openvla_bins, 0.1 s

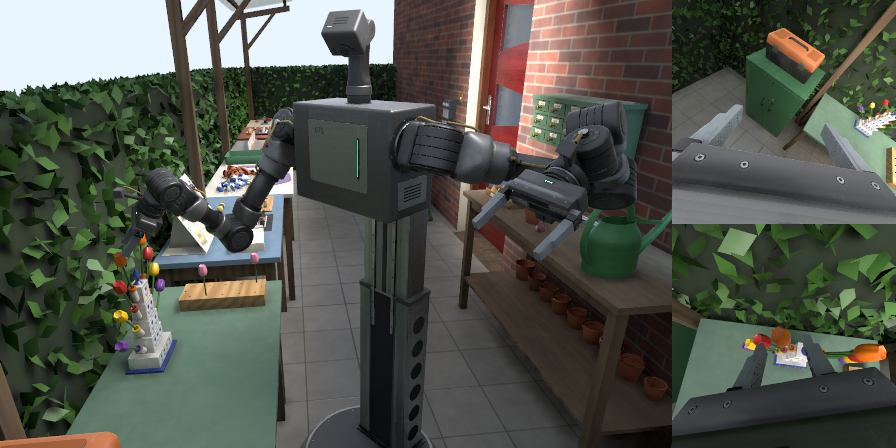R -572 61 1200, -59 77 24, -37 -53 76, 50. L 278 18 708, -73 66 -18, -52 -38 76, 110. Base. Camera 890, -2 -94 -35

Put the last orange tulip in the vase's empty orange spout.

124 117 123 118 123 125 115 128 128 128 128 128 128 255 128 128 128
